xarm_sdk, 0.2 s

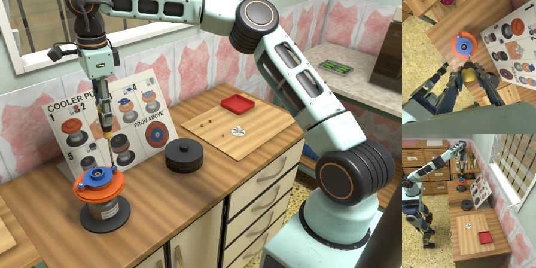R 573 215 1189, 1 0 -100, 96 -28 1, 31. Base. Camera -81 547 1637, 56 -59 -59, -71 -70 3
arm.set_servo_cartesian([572.8, 214.6, 1189.0, 179.6, 0.2, 73.7])
arm.set_gripper_position(190)
base.move(0.0, 0.0, 0.0)

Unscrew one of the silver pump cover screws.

arm.set_servo_cartesian([573.1, 216.6, 1190.0, 179.8, -0.3, 47.2])
arm.set_gripper_position(135)
base.move(0.0, 0.1, 0.0)
